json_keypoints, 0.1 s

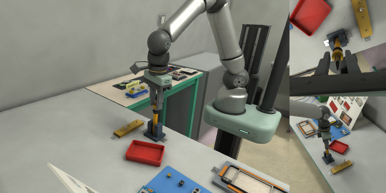R 489 -133 942, 0 0 -100, -30 -95 0, 33. Camera 992 252 1255, -69 -60 -41, -67 75 2
{"arm": {"points": [489.3, -133.4, 1061.6, 497.1, -108.0, 941.7, 481.5, -158.2, 941.6]}}

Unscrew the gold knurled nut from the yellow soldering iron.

{"arm": {"points": [489.2, -133.1, 1061.7, 506.7, -113.1, 941.7, 472.0, -152.5, 941.6]}}
